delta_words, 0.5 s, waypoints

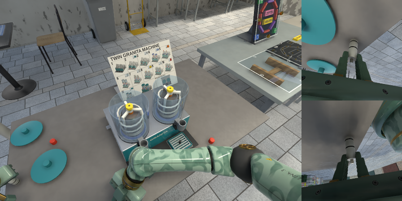R -119 601 42, -46 73 -51, 75 1 -66, 19. L -543 601 129, -36 88 32, -67 0 -75, 18. Base. Head 0 49. Camera 656, 0 75 66, 100 0 0

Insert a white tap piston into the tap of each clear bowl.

R right 20 up 68 away 14 cw 4 close 19 L right 15 up 30 away 2 cw 2 close 18 B500500500 E500500
